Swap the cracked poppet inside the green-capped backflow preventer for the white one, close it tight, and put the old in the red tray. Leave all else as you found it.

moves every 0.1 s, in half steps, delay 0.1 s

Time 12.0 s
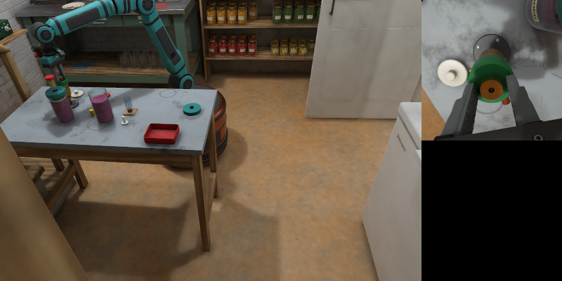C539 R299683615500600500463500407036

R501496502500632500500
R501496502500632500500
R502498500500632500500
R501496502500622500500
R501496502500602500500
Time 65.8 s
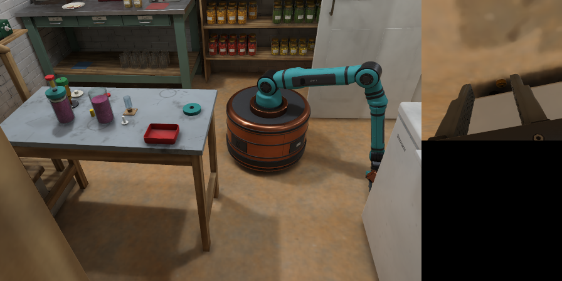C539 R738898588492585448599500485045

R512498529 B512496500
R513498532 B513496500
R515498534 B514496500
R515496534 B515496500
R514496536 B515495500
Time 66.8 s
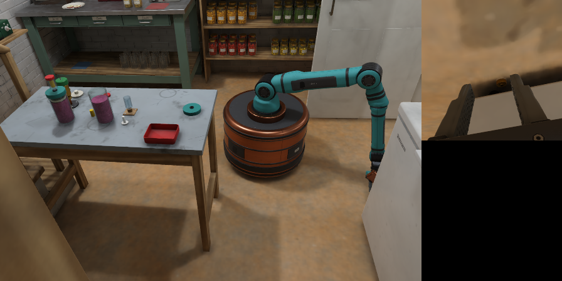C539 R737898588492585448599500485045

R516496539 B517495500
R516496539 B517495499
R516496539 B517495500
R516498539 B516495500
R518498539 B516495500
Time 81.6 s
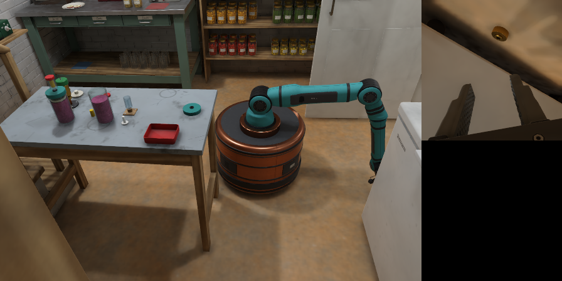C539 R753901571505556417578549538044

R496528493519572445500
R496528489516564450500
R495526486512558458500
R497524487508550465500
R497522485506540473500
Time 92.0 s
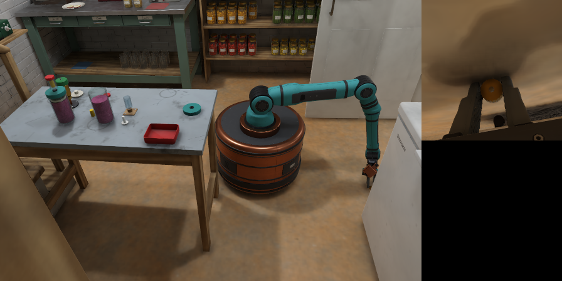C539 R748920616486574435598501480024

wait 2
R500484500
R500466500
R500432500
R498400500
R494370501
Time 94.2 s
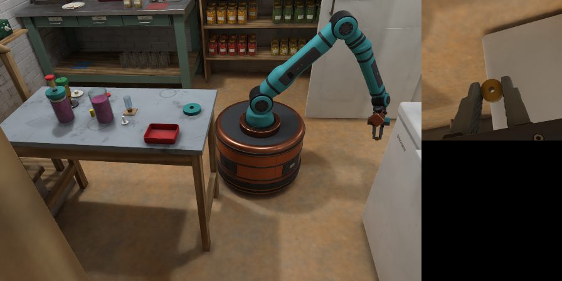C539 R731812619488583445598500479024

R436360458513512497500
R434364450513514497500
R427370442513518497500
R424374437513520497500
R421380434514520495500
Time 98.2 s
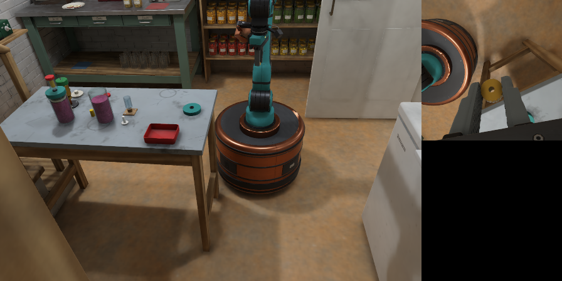C539 R541653560501600500457500410024

hold
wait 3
R500500502
hold
hold
hold
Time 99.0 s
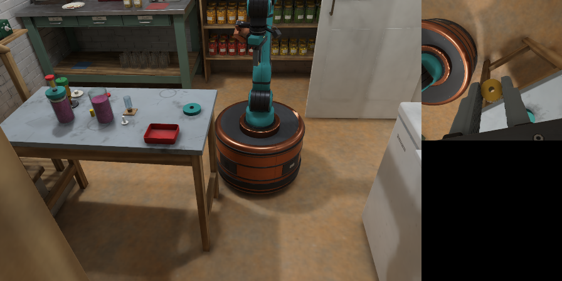C539 R540653560500600500456500410024

hold
B495495500
B487487500
B477477500
B469469499
B463462499
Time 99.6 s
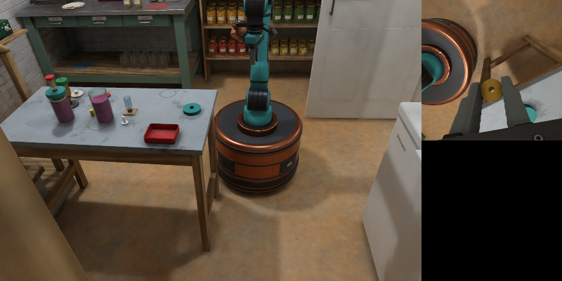C539 R536653566500600500456500410024

B459458499
B456455500
B456455500
B458458499
B462462499
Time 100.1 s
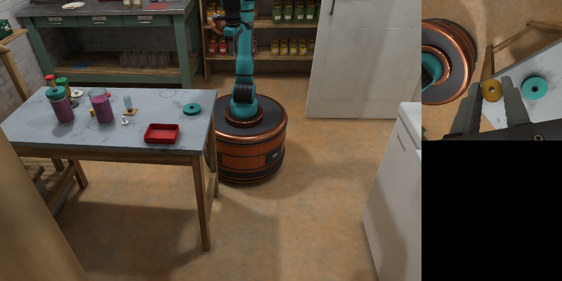C539 R514653590500600500455500411024

B468468499
B476475500
B485484500
B494493500
B498494500
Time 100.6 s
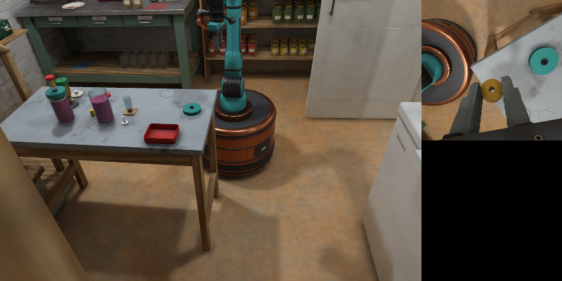C539 R500653607500600500455500411024

B497487500
B495475500
B493465500
B491456500
B489449500
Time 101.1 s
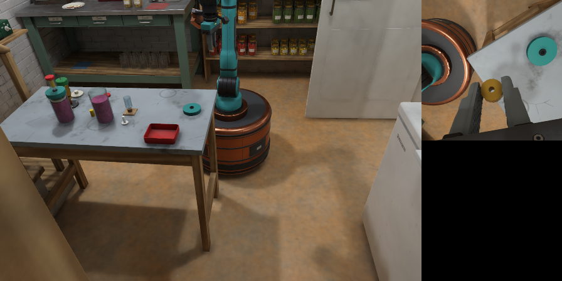C539 R491653610500600500455500411024

B488443500
B487438500
B487435500
B486434500
B486434500
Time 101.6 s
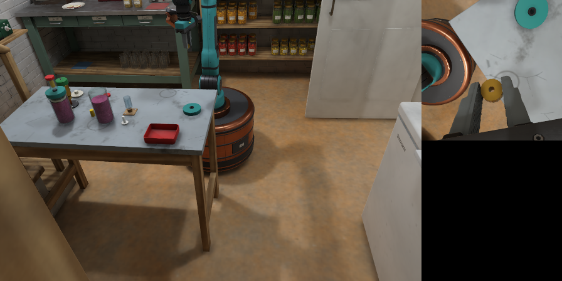C539 R460653620500600500455500411024

B487436500
B488440500
B488446500
B490452500
B492460500
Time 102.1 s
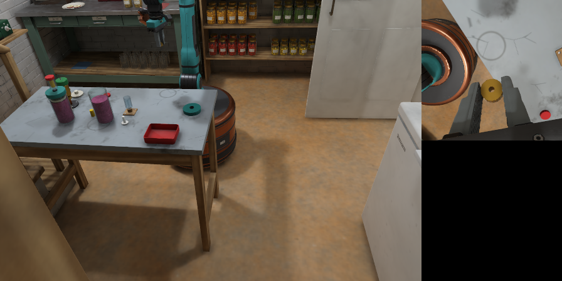C539 R427653630500600500455500411024

B494469500
B495479500
B498489500
hold
hold
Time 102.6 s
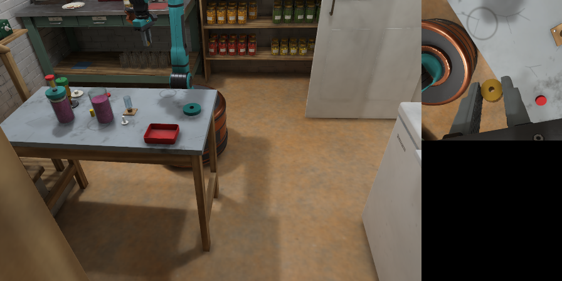C539 R413653635500600500455500411024

hold
hold
R483508504
R460520505499502498500
R424538507497506495500
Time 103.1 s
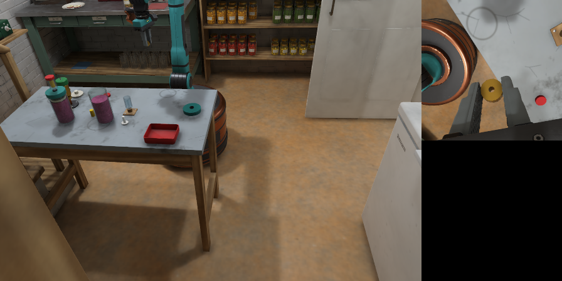C539 R413653635500600500455500411024

R397552509494512490500
R379560509491518486500
R371562507488526483500
R367562506482532479500
R366562504479536477500
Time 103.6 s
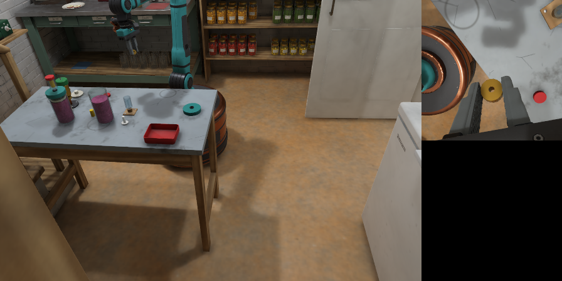C539 R391665636509599495446500416024

R362564501475538474500
R361564498473542473500
R359568498471542475500
R359570498471542477500
R361578498470540481500
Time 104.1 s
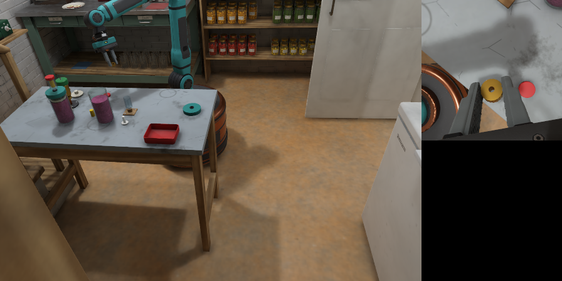C539 R360680635524593472424500435024

R365584497473536483500
R375596498476530488500
R387608498481524492500
R416616499487516495500
R447616500
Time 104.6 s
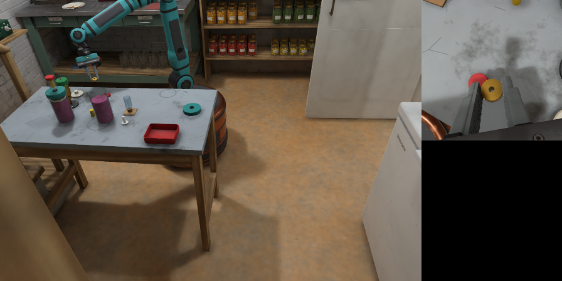C539 R331700634526582448411500455024

R475596500
R491570502
R500538502
hold
hold
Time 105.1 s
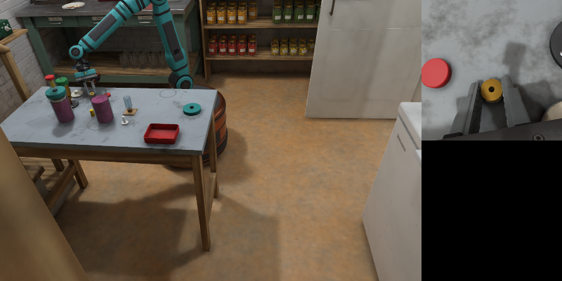C539 R324720634525580445409500459024

hold
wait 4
R504496501
hold
hold
R501496502
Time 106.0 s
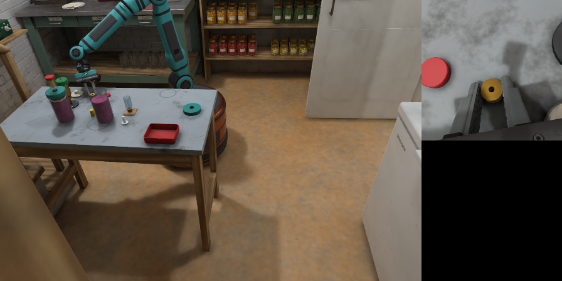C539 R324720634525580445409500459024

hold
hold
hold
R502498500500502500520
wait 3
R501490502
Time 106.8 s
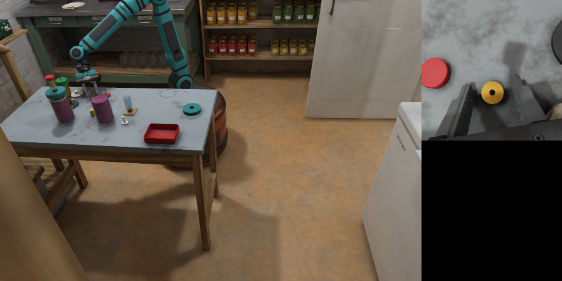C539 R324720634525580445409500459044

R501476504
R499452506501498502500
R498422508505494503500
R494392509515486508500
R486370507527474515500
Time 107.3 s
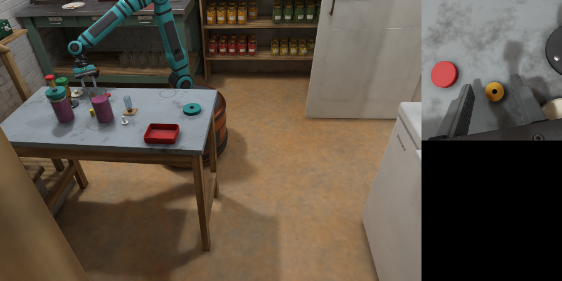C539 R324711635525581447409500457044

R475360500540462524532
R463360489548454532500
R449368474551450538500
R431382451546450541500
R419408432538456538500
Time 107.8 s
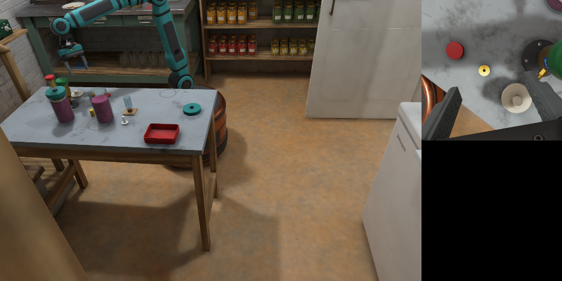C539 R316681633516597482427500432076

R414446418526468529500
R422480420516480518500
R441502437506490510500
R462510458
R482506479
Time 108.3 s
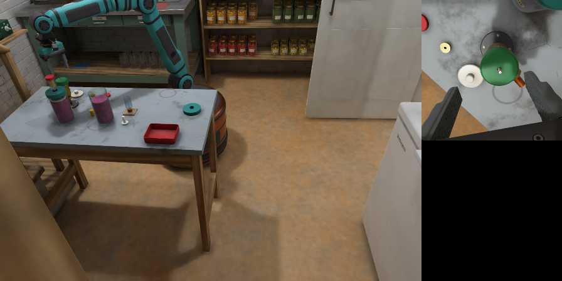C539 R299673617501600500441501419076

hold
hold
hold
R506516501
R510536500
R510558500
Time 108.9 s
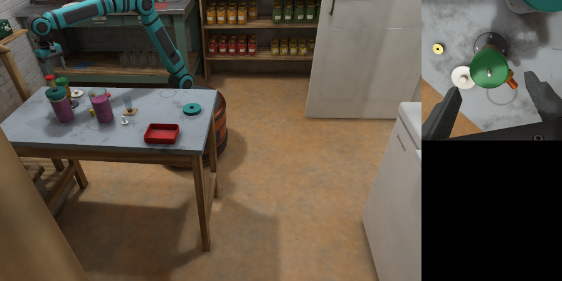C539 R298675615500600500442500419076

R506568501
R503562503
R501546502
R502522500
R502508500500500500477
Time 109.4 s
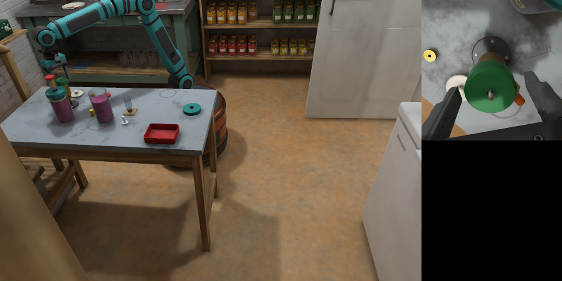C539 R299688615500600500442500419076

hold
hold
hold
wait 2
R501480502
R501462502
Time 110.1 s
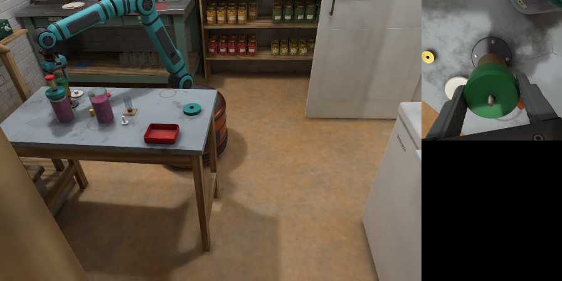C539 R299689615500600500442500419058

R504436501
R510422500500504500500
R536426496500512500500
R568448491500522500500
R604492487500532500500
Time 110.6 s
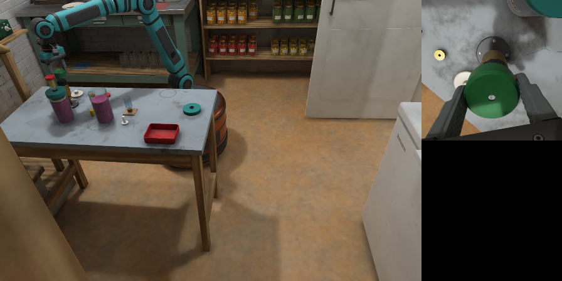C539 R302676614500600500438500421058

R623538484500540500500
R619582485500544500500
R602614487500544500500
R574638491500544500500
R553646494500544500500
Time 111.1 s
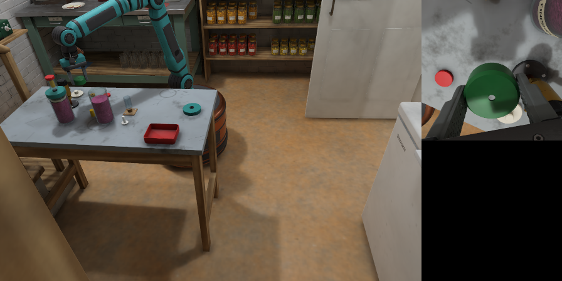C539 R326690611500600500417500444058

R531642497500540500500
R518626500500532498500
R508596502498520500500
R504564501
R501532502
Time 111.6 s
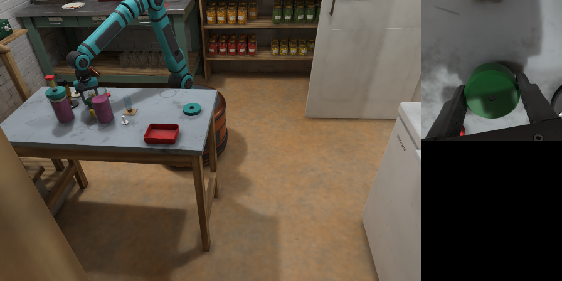C539 R331719610500600500406500467058

R501512502500500500500
hold
hold
R502498500500500500519
hold
hold
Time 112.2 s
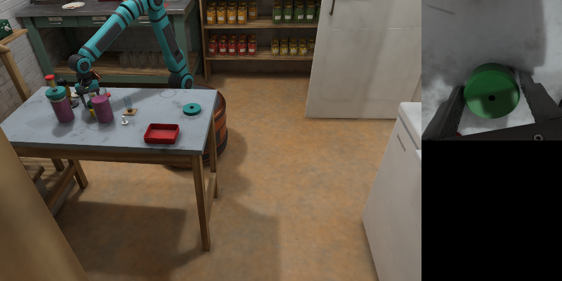C539 R331722610500600500406500467075

hold
R501486502
R501466502
R501446506500506500500
R499434514500514500500
R490428533500534500500
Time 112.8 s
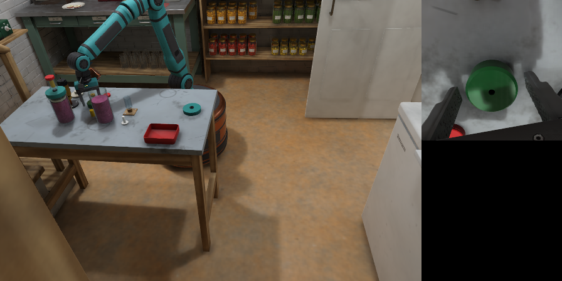C539 R331717610500600500405500468077

R476418558500560500500
R460408575500582500500
R444398579500596500500
R428394563502598500488
R413392537502592500500
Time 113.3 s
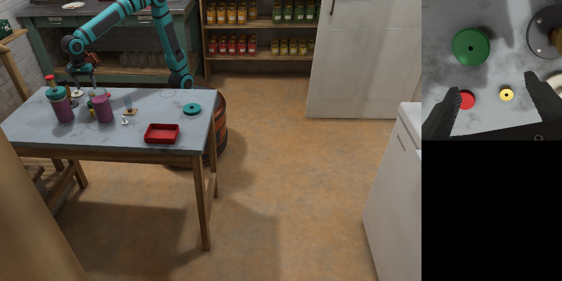C539 R325699622500600499401500514077

R405400501502572500500
R404416463500542500500
R415444443
R434476437
R459510454
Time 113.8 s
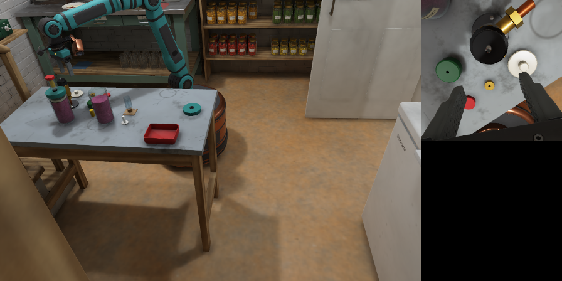C539 R304679621501600500419500559065

R482544473
R494560490
R500558498
R502540500
hold
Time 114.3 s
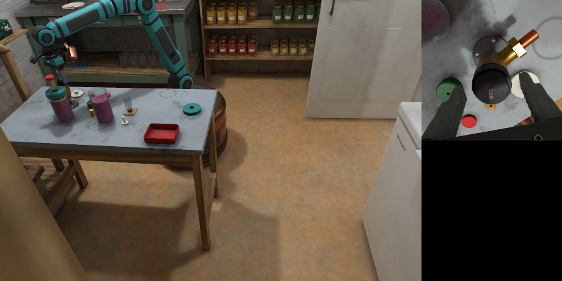C539 R299687615500600500419500558065

hold
hold
hold
R501498502500500500460
R503498503500500500460
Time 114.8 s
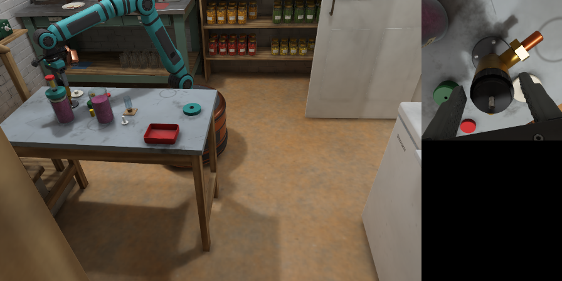C539 R299690615500600500419500558063

R503498503500500500460
R503498503500500500490
R503498503500488500490
R503498503500466500490
R503498503500434500500
R503496503500400500500
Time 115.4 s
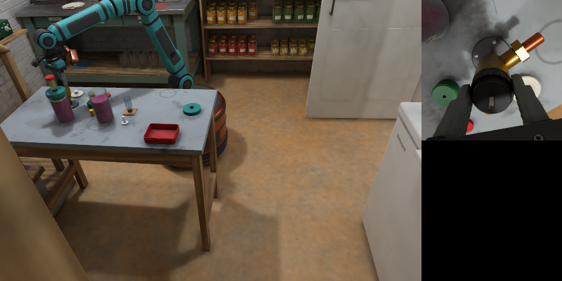C539 R299690615500600500415500553047

R501496502500378500500
R501496502500370500500
R501496502500368500500
R501498502500370500500
R501496502500370500500
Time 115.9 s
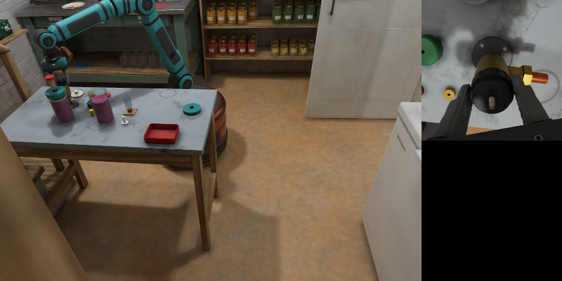C539 R299690615500600500405500469047

R501496502498370500500
R501496502498370500500
R502496500498370500500
R500496500500370500500
R500496500500370500500
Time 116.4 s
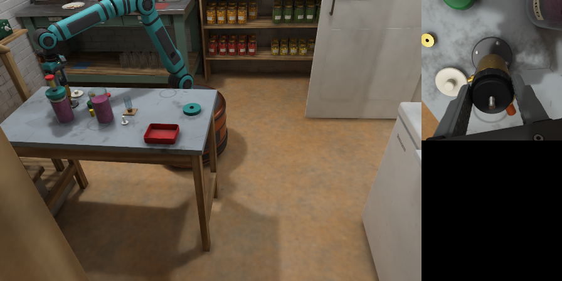C539 R299690615500600500475500403047

R500496500498370500500
R500496500498370500500
R500496500498370500500
R500496500498370500500
R500496500498380500500
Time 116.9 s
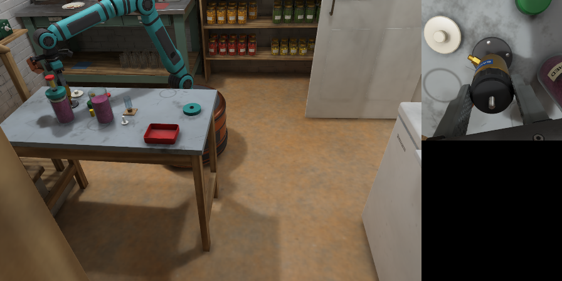C539 R299690615500600501568500427047

R500498500498400500500
R500498498498444500500
R502498499498500500500
R502498499498554500511
R502498499498596500500
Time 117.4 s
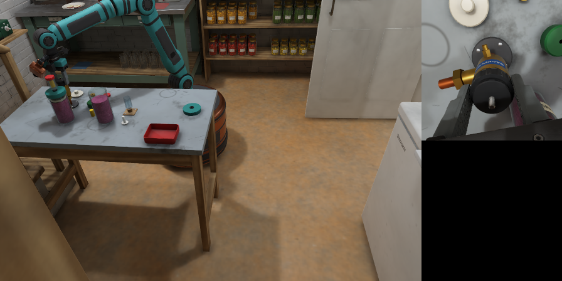C539 R299690615500600501598500478047

R502496500500620500500
R501494502500630500500
R501496502500632500500
R502498500500632500500
R502498500500632500500
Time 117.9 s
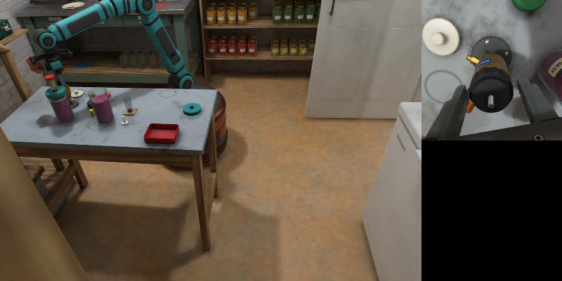C539 R299690615500600500547500412058

R502496500500632500500
R501496502502634500500
R501496502502634500500
R501496502502632500500
R504496501500632500500
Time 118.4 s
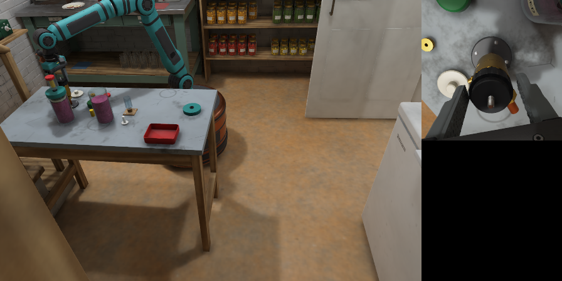C539 R299690615500600500449500414058

R504496501500632500500
R502498500500632500500
R501498502500632500500
R501498502500614500500
R501496502500590500482
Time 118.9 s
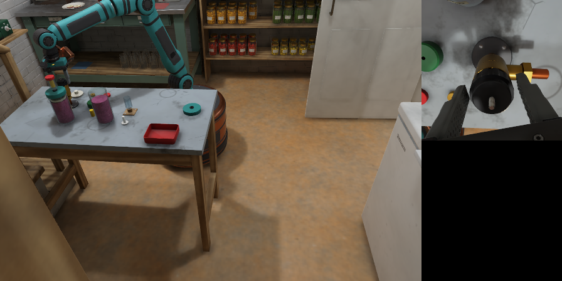C539 R299690615500600500400500498058

R501496502500538500500
R502496500500486500500
R502496500500432500500
R502496500500396500500
R502496500500376500504
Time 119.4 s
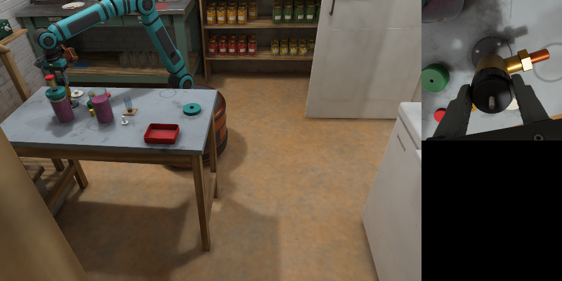C539 R299690615500600500402500519047

R501496502500368500500
R501496502500366500500
R501496502500366500500
R502496500500366500500
R502496500500366500500
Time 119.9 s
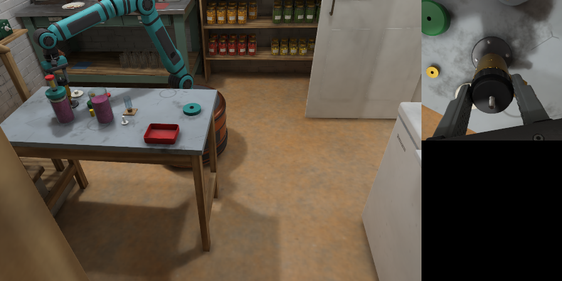C539 R299690615500600500430500429047

R502496500500366500500
R502496500500368500500
R500496500500368500500
R500496500500368500500
R500496500500366500500
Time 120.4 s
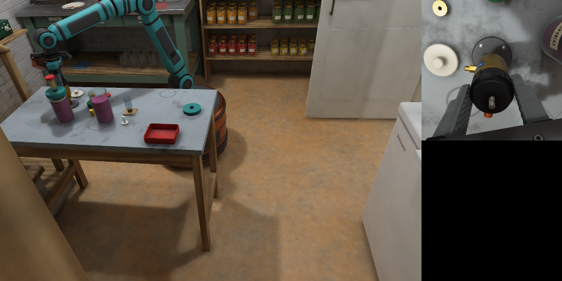C539 R299690615500600500524500403047

R500496500500366500500
R500496500498372500500
R502496500498392500500
R502496500498418500500
R502496499498452500500
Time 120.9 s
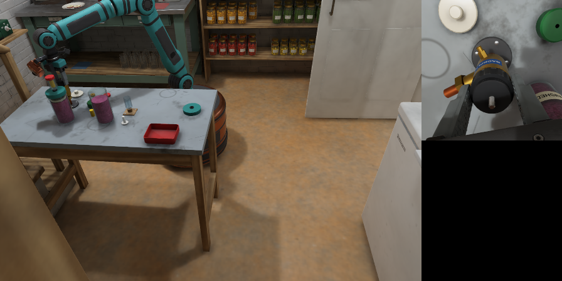C539 R299690615500600501594500466047

hold
R502496499498494500500
hold
hold
R501496502500500500500
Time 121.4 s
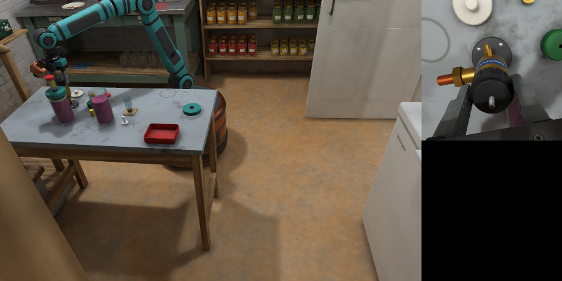C539 R299690615500600501599500487047

hold
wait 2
R502496500498524500510
R502496499498552500500
R502498499500586500500
R502498500500610500500
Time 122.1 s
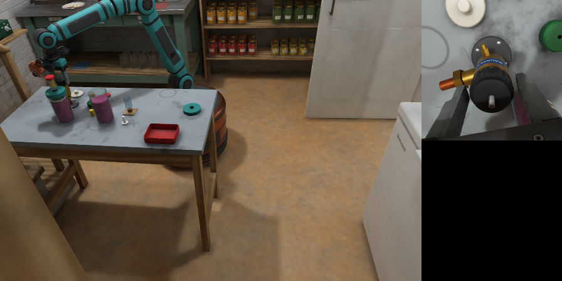C539 R299690615500600500595500469057

R502498500500626500500
R503496503500632500500
R503496503500632500500
R501496502502632500500
R502496500502632500500
